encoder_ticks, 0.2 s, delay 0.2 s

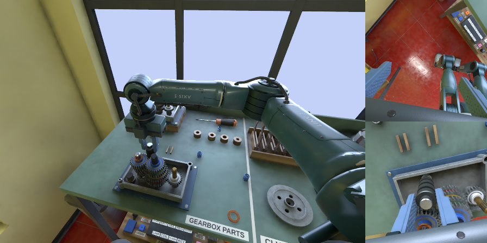R joints 86 20 -86 88 -94 93 -79, 482 -50 111, 1 0 -100, -56 -83 0, 31. L joints 139 82 -111 120 110 -111 40, 320 368 270, -1 0 -100, 0 -100 0, 110. Torso joints 371. Base. Head -20 38. Camera 110 -30 492, 74 -27 -61, -34 -94 0
3027,2281,1072,3050,976,3102,1153,31,3627,2981,787,3411,3303,789,2506,110,371,0,0,2048,1820,2477

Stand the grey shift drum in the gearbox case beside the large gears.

3015,2280,1065,3049,964,3088,1153,0,3627,2982,787,3411,3302,789,2506,110,370,0,0,2048,1820,2477
